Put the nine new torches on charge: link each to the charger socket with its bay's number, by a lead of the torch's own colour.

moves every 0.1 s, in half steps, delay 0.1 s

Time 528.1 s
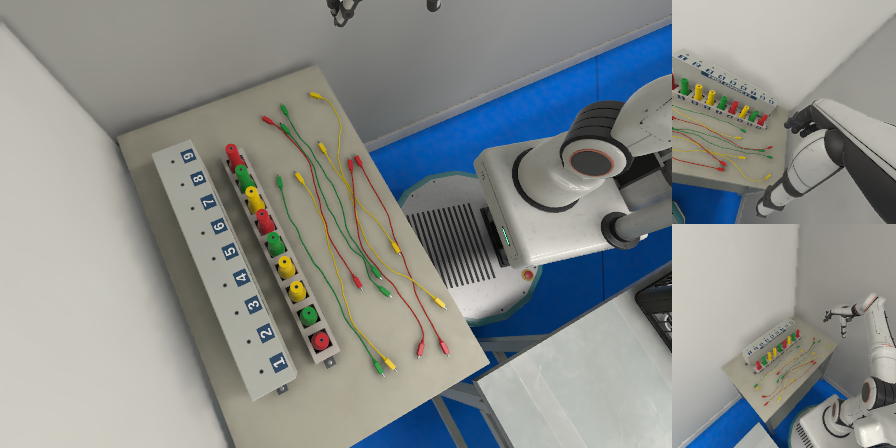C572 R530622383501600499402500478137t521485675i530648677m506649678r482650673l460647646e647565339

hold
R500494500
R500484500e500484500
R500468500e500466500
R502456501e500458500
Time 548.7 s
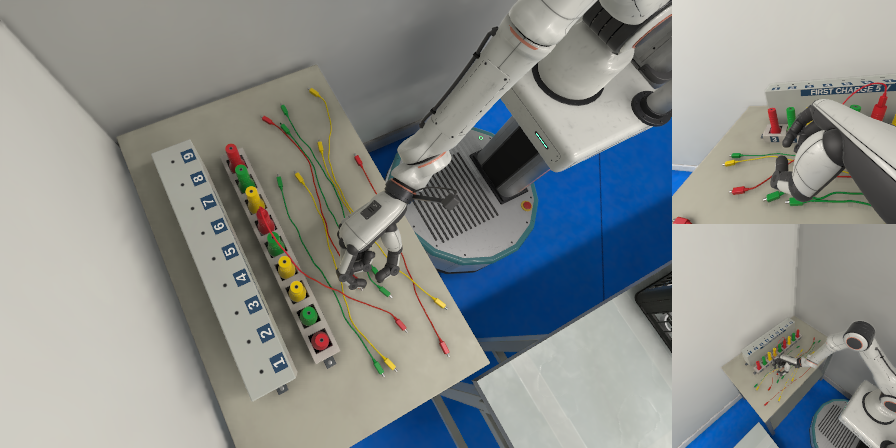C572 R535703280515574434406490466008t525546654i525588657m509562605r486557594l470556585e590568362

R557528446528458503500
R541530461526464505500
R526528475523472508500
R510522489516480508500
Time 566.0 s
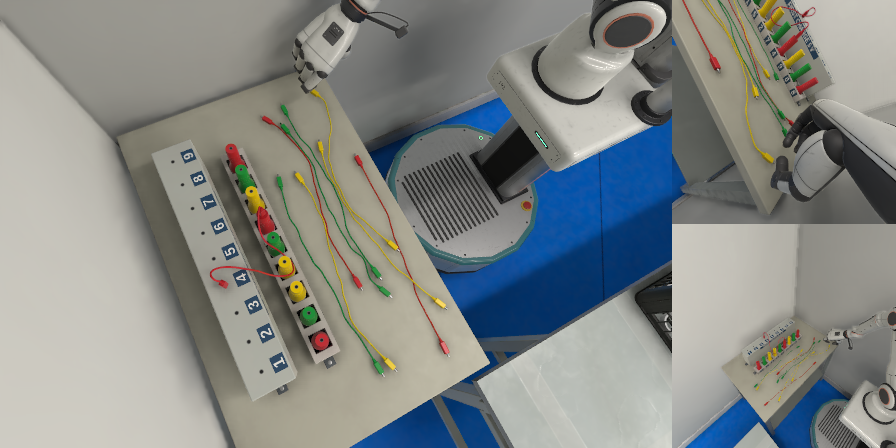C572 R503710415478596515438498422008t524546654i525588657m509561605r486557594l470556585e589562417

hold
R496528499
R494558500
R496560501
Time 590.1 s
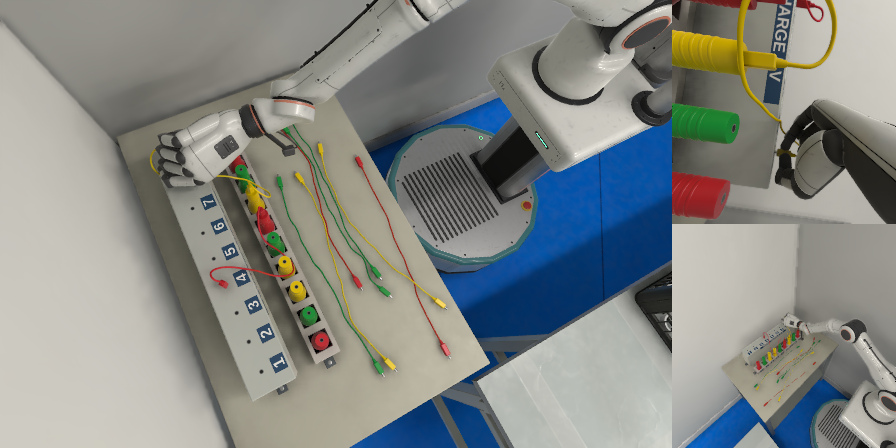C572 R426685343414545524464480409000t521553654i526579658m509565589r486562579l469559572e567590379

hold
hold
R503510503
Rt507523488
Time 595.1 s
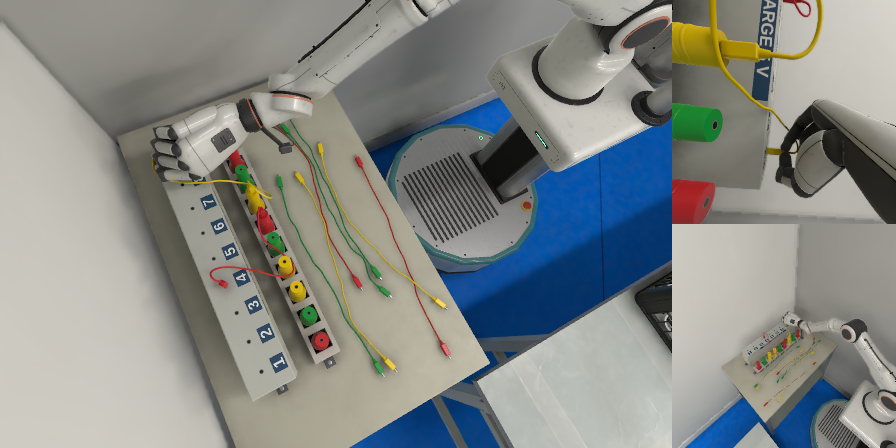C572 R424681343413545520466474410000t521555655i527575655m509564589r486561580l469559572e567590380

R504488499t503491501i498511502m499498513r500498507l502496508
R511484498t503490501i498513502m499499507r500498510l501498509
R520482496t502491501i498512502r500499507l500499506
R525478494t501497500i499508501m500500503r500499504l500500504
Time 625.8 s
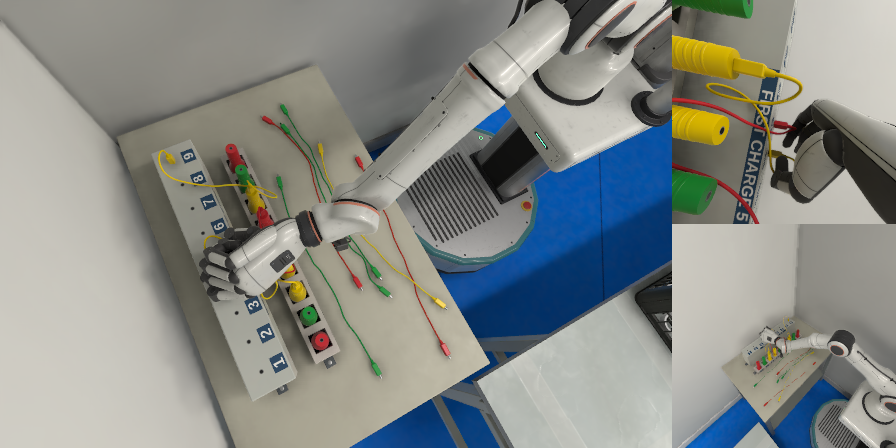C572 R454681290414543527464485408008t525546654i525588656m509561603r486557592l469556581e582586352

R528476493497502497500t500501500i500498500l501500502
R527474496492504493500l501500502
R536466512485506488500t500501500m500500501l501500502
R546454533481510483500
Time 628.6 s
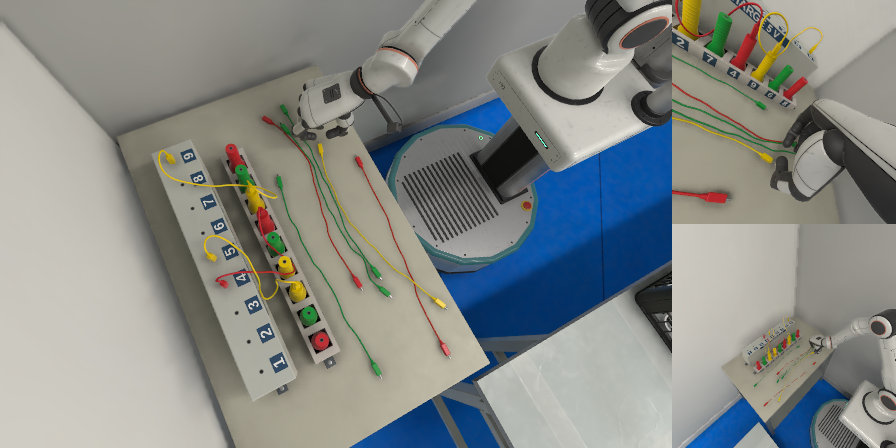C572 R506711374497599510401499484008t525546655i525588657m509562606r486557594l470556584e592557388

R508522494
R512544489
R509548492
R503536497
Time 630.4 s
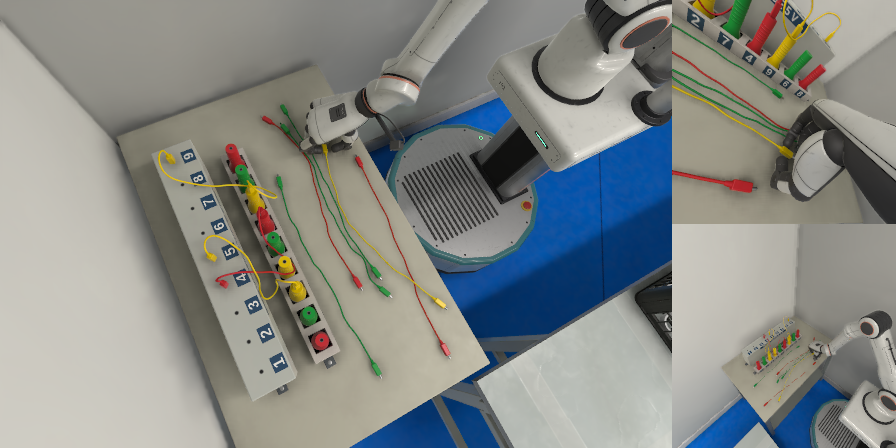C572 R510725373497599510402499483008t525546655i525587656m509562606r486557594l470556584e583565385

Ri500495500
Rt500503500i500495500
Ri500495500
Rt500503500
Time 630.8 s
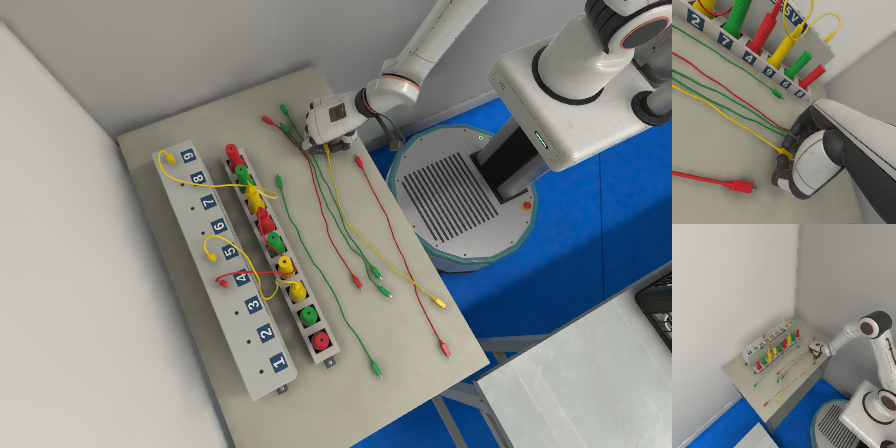C572 R510725372497599510402499483000t525550655i526582656m509562606r486557594l470556584e583565385

Rt500502498i500497499m500500499
Rt501511494i502490494m500500496r500501497l500500497
Rt502519489i504482489m500499495r500500496l501500496
R502500501t503521489i504481488m500500495r500500496l501501496
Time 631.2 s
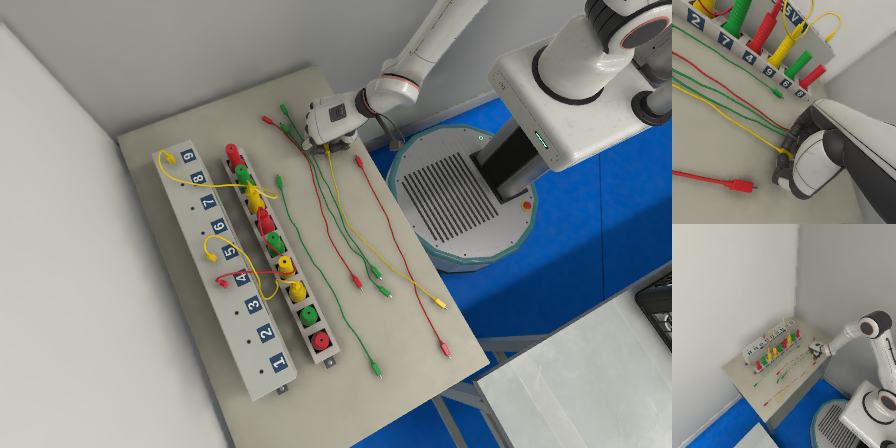C572 R511725372497599510402499483000t525552654i526580655m509562603r486557592l470556582e583565385

Rt503522489i504480488m500500495r500500496l501501496
R502500501m500500495r500500496
R502502501i504479488m500500496r500501496l500501497
Rm500500496r500501496l500501497
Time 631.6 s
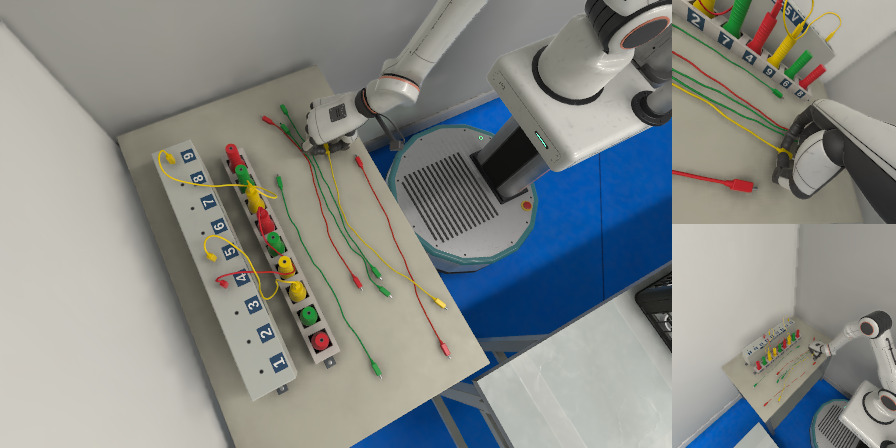C572 R511725373497599510402499483000t525552654i527580656m509561596r486557587l470557578e583565385

Rm500500496r500501496l500501497
Rm500500496r500501496l500501497
R501500503499502502500
R503492503496506505500m500502498r499501497l500501498
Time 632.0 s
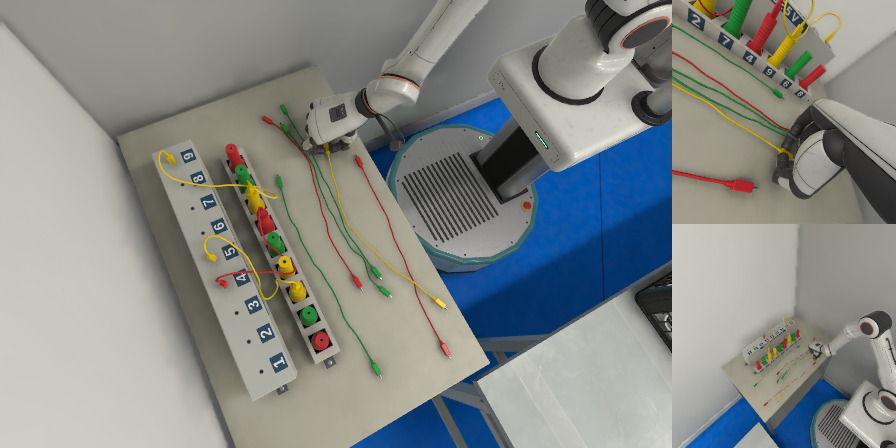C572 R511725372497599510402498483000t525552654i526580656m509561591r486558582l469559574e583565385

R503480499489512507500
R501468492483518511500m500502498r499502498
R498460476478524514500
R494454456471528517500
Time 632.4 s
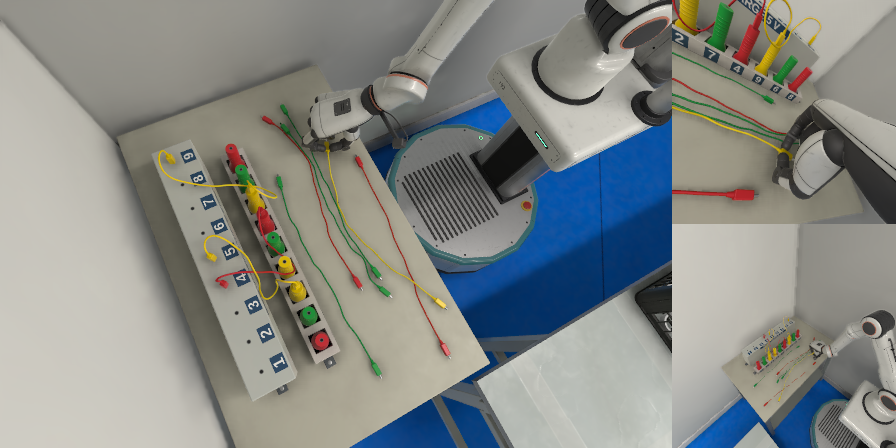C572 R510721371492600503401492492000t525552654i526580656m509563590r486559580l469559572e585563385

R489452439468528521500
R489452427466526520500
R487454420464524519500
R486458417463524521500
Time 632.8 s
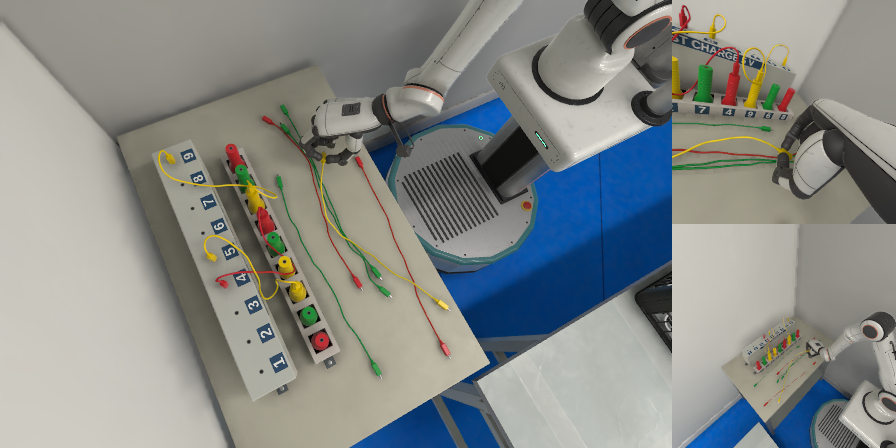C572 R507709356475595480404478519000t525552654i526580656m509564589r485560579l469559572e590560380

R486460417463522521500
R486460413461522520500
R486460413459522520500
R486460413459520522500
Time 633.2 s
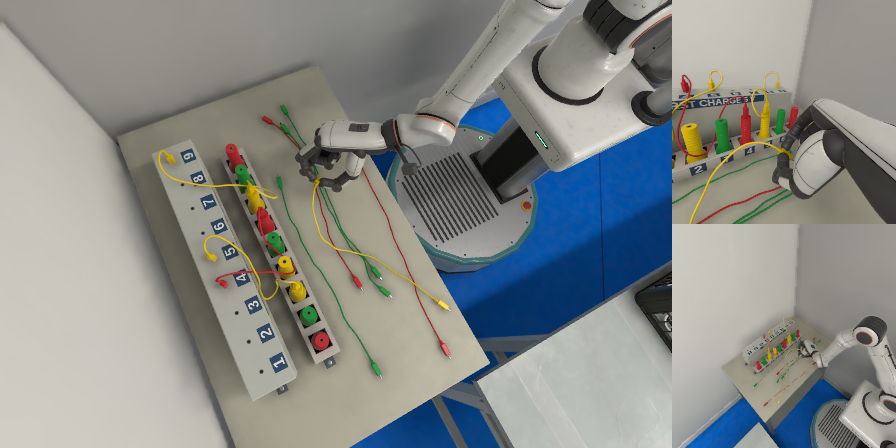C572 R502700336456581461413473542000t525552654i526580656m509564589r485560579l469559572e592562370

R487462415461518522500
R487464415461518520500
R484466416459518520500
R482468418459516522500
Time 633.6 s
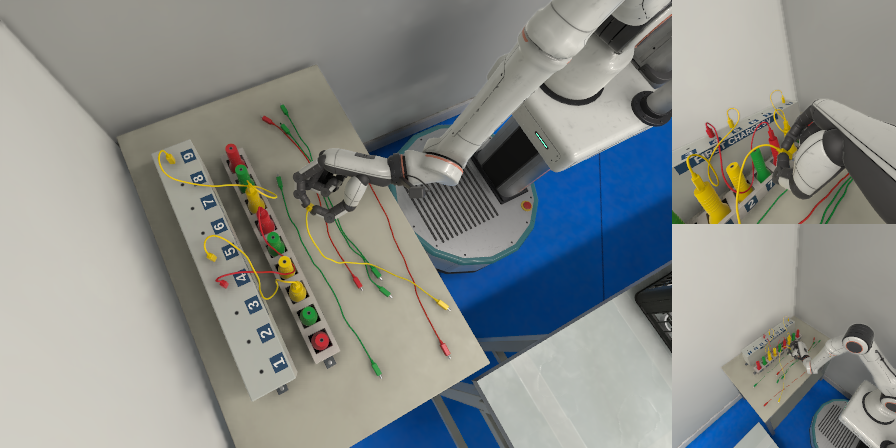C572 R499692319440562449424476560000t525552654i526580656m509564589r485560579l469559572e593568358

R479472419459516522500
R475478419457514519500
R472492429460510518500
R466506444464506513500
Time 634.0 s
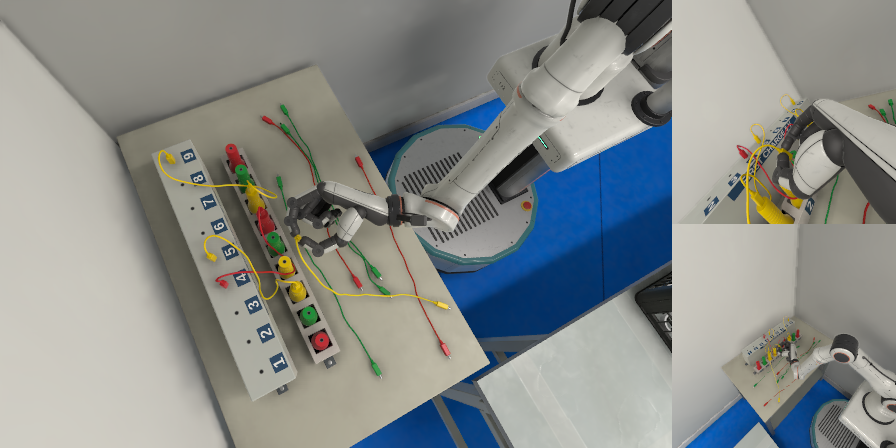C572 R492684298425531441436488576000t525552654i526580656m509564589r485560579l469559572e593578345

R472516465471502509500
R480520485481500506500
R490518499489500501500
hold
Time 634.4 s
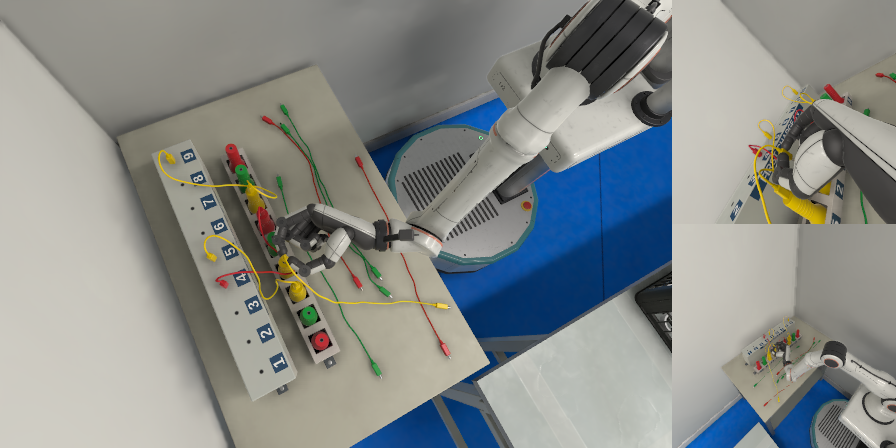C572 R487687290422515439438499579000t525552654i526580656m509564589r485560579l469559572e590591339

hold
hold
hold
hold
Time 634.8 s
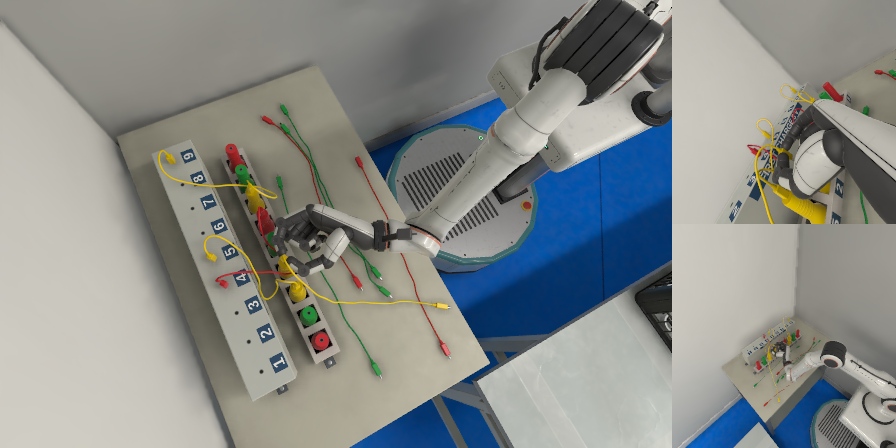C572 R486688290422514439438500579000t525552654i526580656m509564589r485560579l469559572e590592339

hold
hold
R501504504495498502500
R502510505492498506500
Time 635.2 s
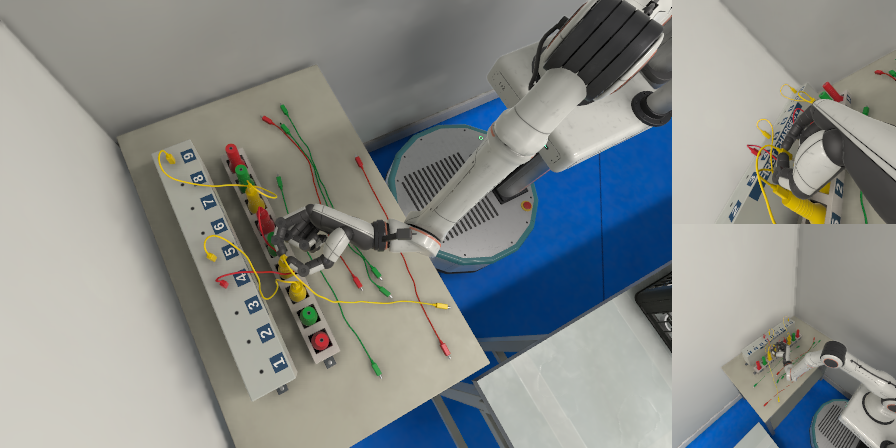C572 R486688290422515439438500579000t525552654i526580656m509564589r485560579l469559572e590592339

R502512505
R501508503
R501506503
R501506504
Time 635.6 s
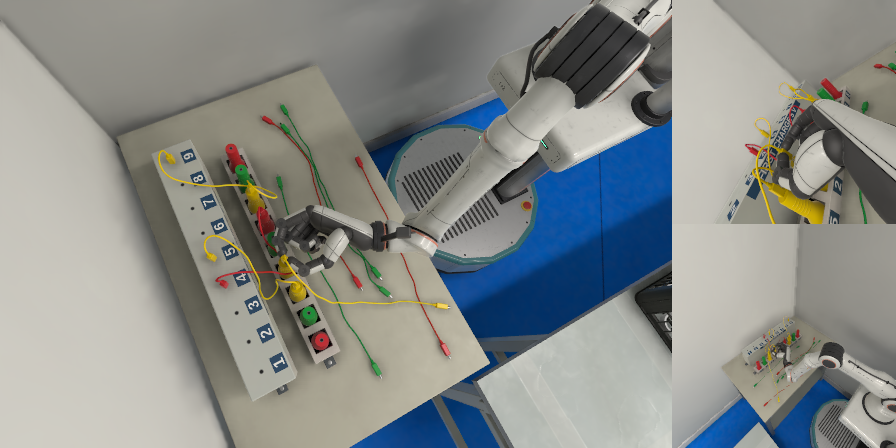C572 R486691291423511438437502578000t525552654i526580656m509564589r485560579l469559572e588595338

R501504503
R501504503
R503506503501500503500
R503508503503500503500
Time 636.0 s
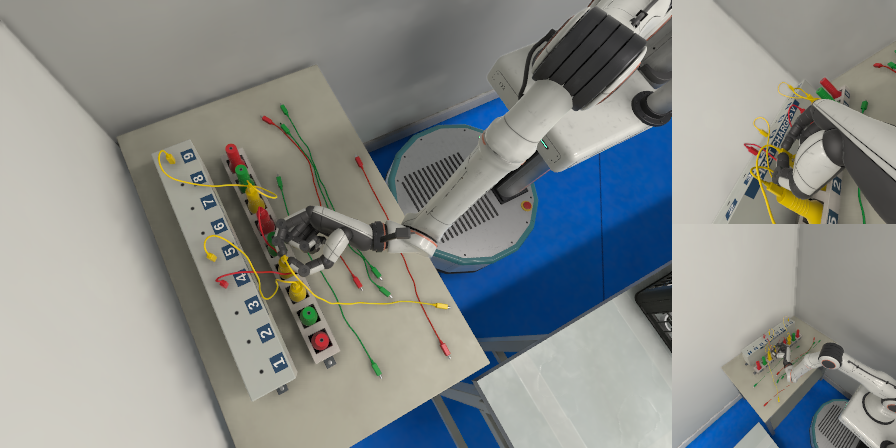C572 R486691291423510438437501578000t525552654i526580656m509564589r485560579l469559572e588596338

R501510503504500501500
R503510503504500501500
R502512505504500501500
R503514503504500501500
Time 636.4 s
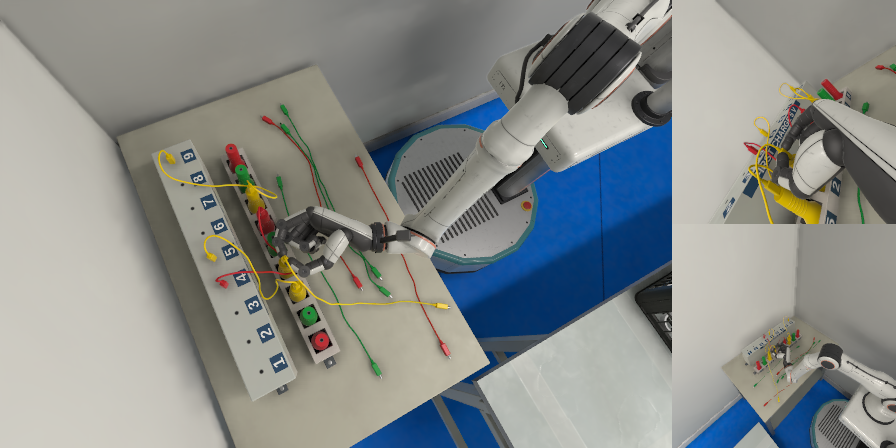C572 R486692291422510438437498578000t526552654i526580656m509564589r485560579l469559572e588598337

R503514503503500503500
R503514503
R501514503
hold
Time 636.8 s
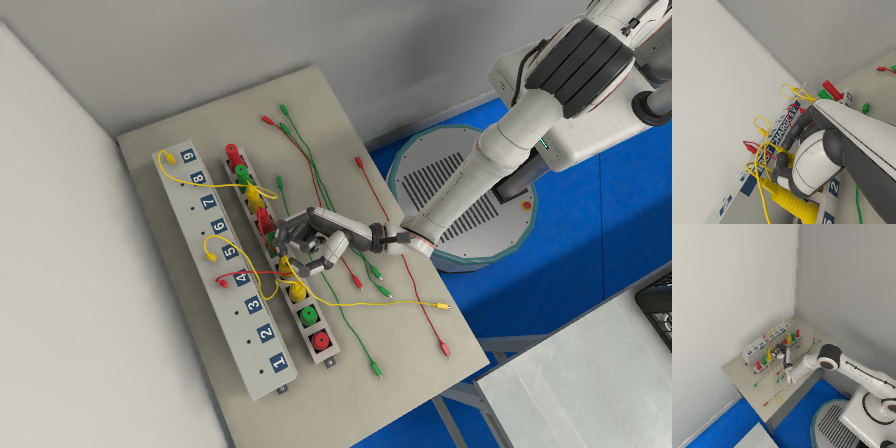C572 R486693291422510438437495578000t527552654i526579656m509564589r485560579l469559572e587600337

hold
hold
R501500503t500511495i502489494
R501494503t500500499i500499500
R501494503t500499500i500501500
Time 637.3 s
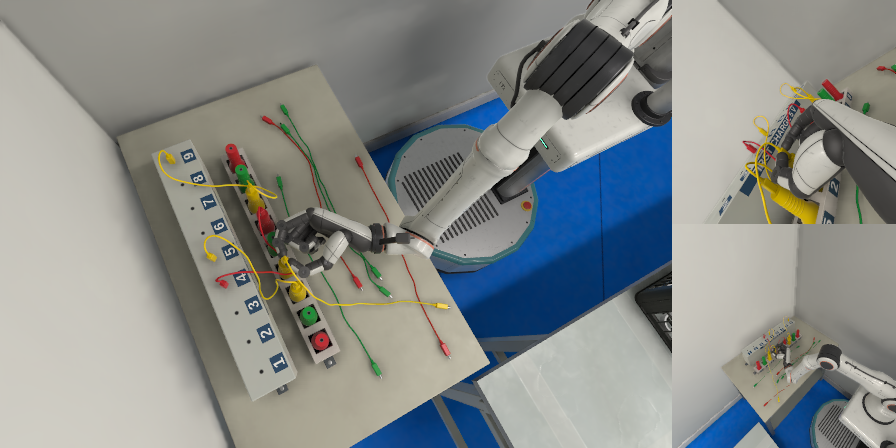C572 R486693291422510438437495578000t527552654i526579656m509564589r485560579l469559572e587600337

R504494506499498502500t501498500i500502500
R509490510t501498500i500502500
R516488514t501497500i500502500
R525486519t499495500i499506500m500498506r500500504l501498503
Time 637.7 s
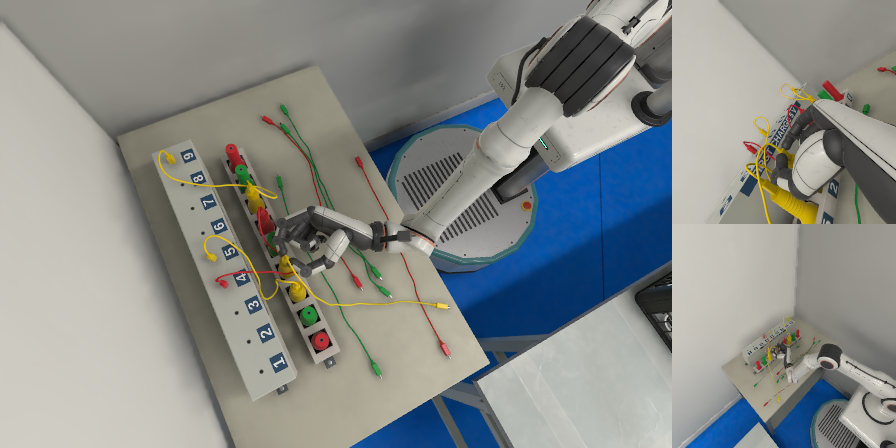C572 R487692291423510437437495577002t527550654i526582656m509564589r485560579l469559572e587598337

R526486524t498497500m500497510r500498505l501496505
R520486522502496501500m500497511r500498510l501497508
R515486518506490500500m500500509
R523488520512482502500t499500500m499502505l501499504
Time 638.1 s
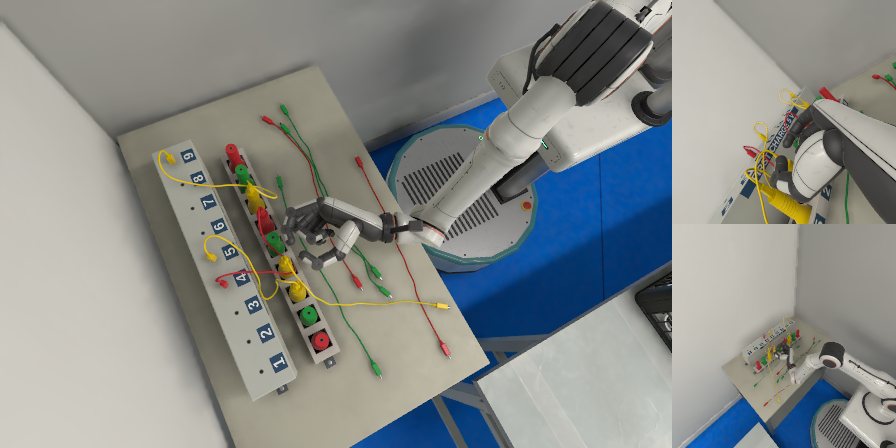C572 R491690295423510437436495577007t526546654i525587656m509561596r486559584l469556576e588593339

R535486522516474501500m500500503r500500503l501500502
R550490521521466501500m500500503r500500503l501500503
R559492514523460501500
R561498502523456501500r500499502l500500502
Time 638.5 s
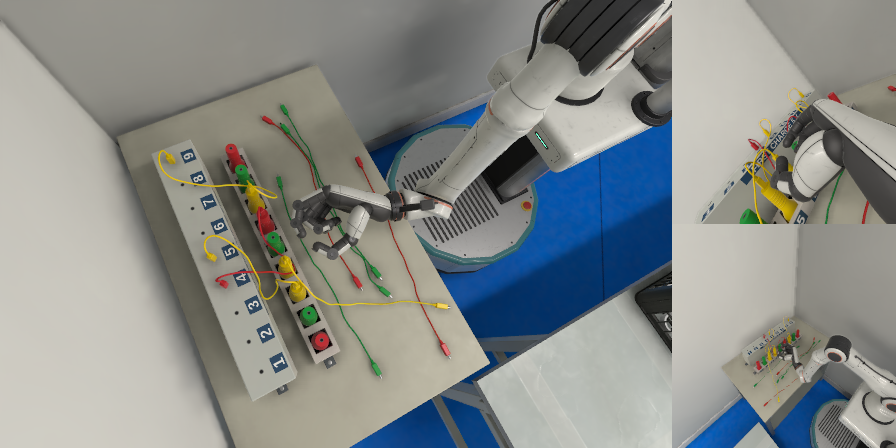C572 R500688299436519425423486562008t525546654i525588657m509561604r486558592l470555583e587586346

R558502492523456501500
R556506485523454501500
R555508481522454503500
R556510479522454503500
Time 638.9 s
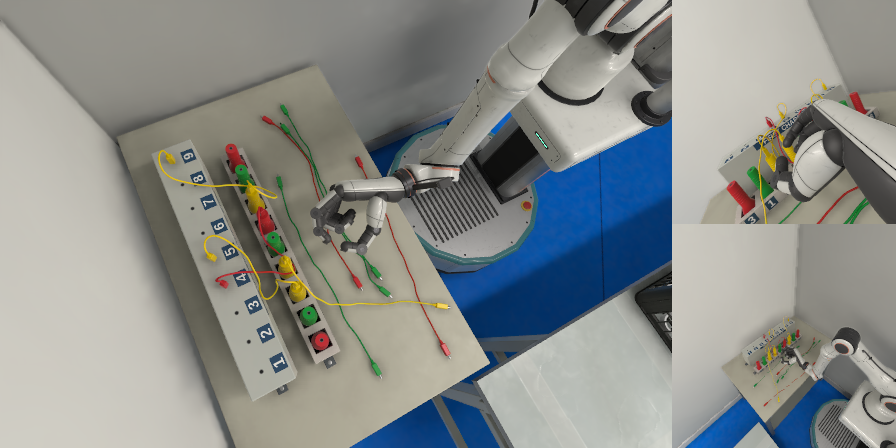C572 R514689296462532413408477532008t525546654i525588657m509561605r486557594l469555584e584579355

R557512475520452503500
R555512475520452503500
R553514474521454505500
R554512472521454505500
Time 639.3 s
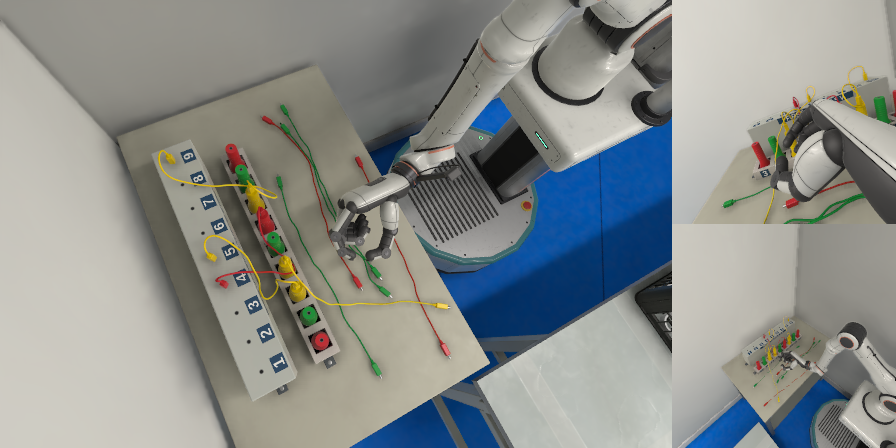C572 R526692291488544411404473500008t525546654i525588657m509561605r486557594l469555584e582576362

R553514474521454505500
R555514475521454505500
R553514474521454505500
R551514473521456507500
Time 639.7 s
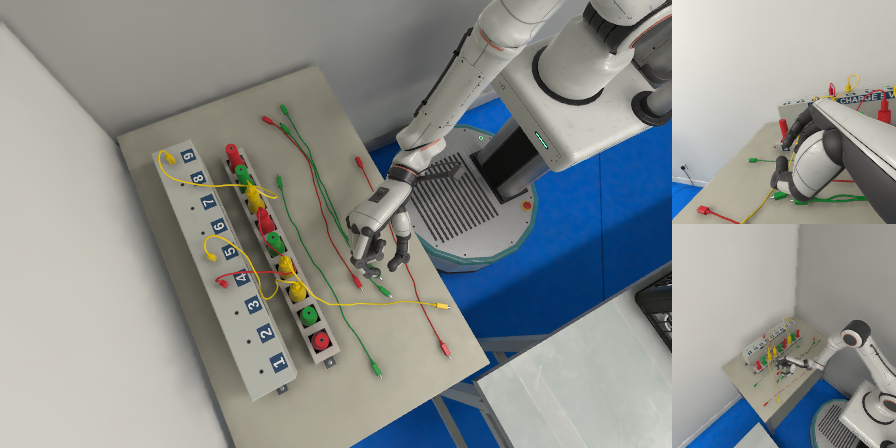C572 R539696286515557419411472464008t525546654i525588657m509561605r486557594l469555584e583574365

R551516473523456508500
R554516472523456508500
R551516473522456510500
R549518475522456510500
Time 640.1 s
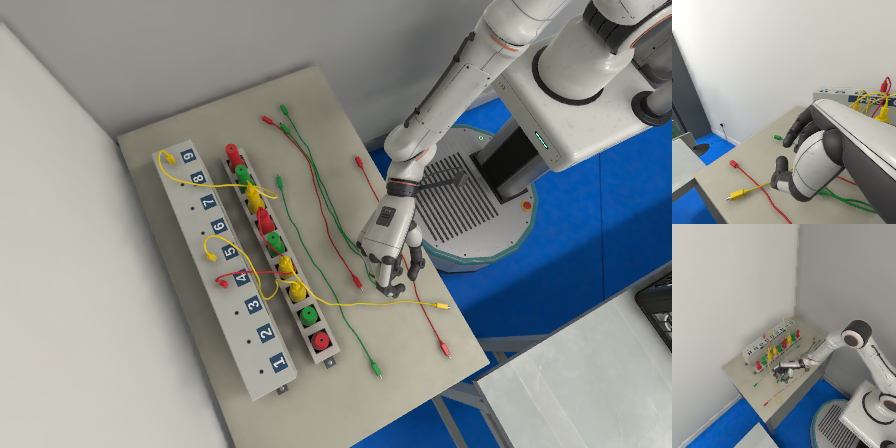C572 R554702280538571441433477430008t525546654i525588657m509561605r486557594l469555584e585572364

R546520476524456510500
R541522478523458512500
R536524481523460512500
R526526486520464511500
